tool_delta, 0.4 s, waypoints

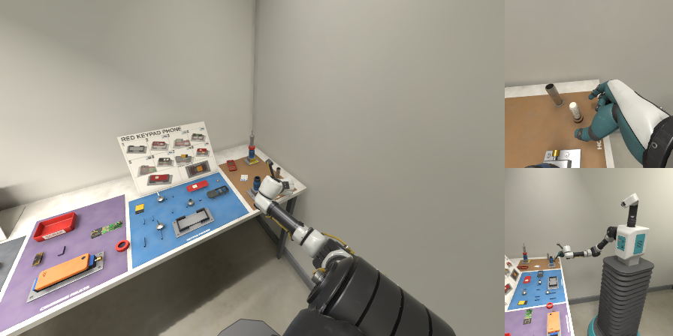R 154 581 643, -14 76 64, 98 0 22, 48, tips 15 3 125, 16 89 126, 6 44 75, -10 40 66, -21 39 60. Base. Head -43 35. Camera 638, 1 59 80, 100 -2 0

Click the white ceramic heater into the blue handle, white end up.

R511499530501501499476t500517500i500484500m500500501r500500500l501499500 B500500500
